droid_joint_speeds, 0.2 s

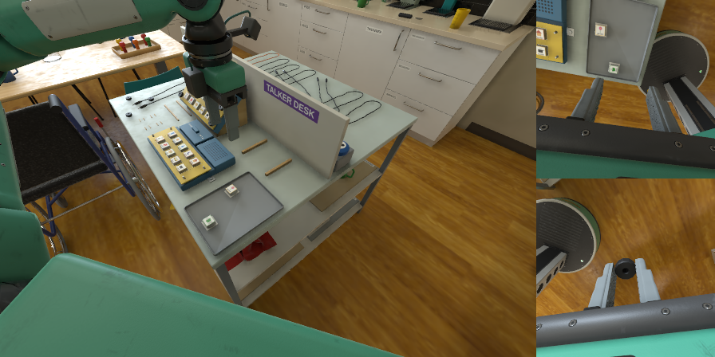R joints 105 72 -77 119 -71 112 -163, 437 -369 318, 0 0 -100, 57 -82 -1, 25. L joints 114 49 -88 120 114 -99 39, 445 193 317, 0 0 -100, -58 -82 0, 54. Torso joints 583. Base. Camera 128 20 570, 63 17 -76, 26 -97 0

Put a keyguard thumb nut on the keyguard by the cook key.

[0.00, -0.01, 0.00, 0.00, 0.00, 0.00, 0.01, 0.92, 0.00, 0.01, 0.00, 0.00, 0.00, 0.00, -0.01, 0.51, 0.000, -0.124, 0.290, -0.54]
